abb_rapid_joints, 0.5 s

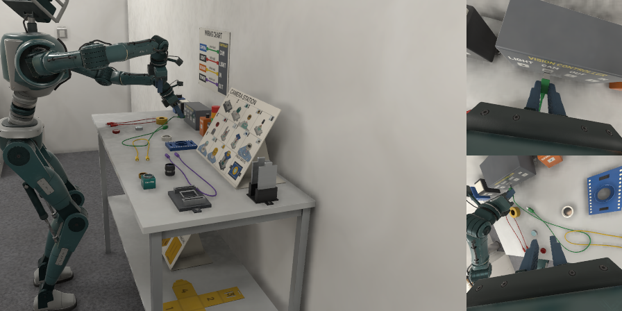R joints 108 57 -100 91 118 -76 33, 506 -241 237, 9 43 -90, 1 -90 -43, 24. L joints 66 -5 -62 46 30 -71 47, 671 -11 53, 51 -1 -86, 0 -100 1, 15. Torso joints 416. Base. Camera 68 -2061 572, 38 87 -32, 92 -39 4
T_ROB_R: MoveAbsJ [108.0,57.2,-100.0,91.1,118.2,-76.3,32.9], vmax, fine, tool0;
T_ROB_R: g_MoveTo 23.7;
T_ROB_L: MoveAbsJ [66.4,-4.9,-61.6,45.9,30.5,-70.9,46.7], vmax, fine, tool0;
T_ROB_L: g_MoveTo 14.8;
Set_torso [415.6];
Set_base [0.0,0.0,0.0];

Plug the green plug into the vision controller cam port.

T_ROB_L: MoveAbsJ [67.4,-6.3,-61.2,42.2,30.9,-69.4,45.4], vmax, fine, tool0;
T_ROB_L: g_MoveTo 0.0;
Set_base [0.0,-0.1,0.0];
